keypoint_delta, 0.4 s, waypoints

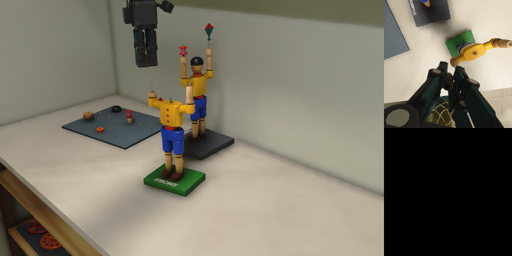R -126 251 1053, -1 100 0, 29 1 -96, 14. Base. Camera 598, -1 39 92, 100 3 0

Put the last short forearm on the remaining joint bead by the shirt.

R511506489503500493501500503 B500500500
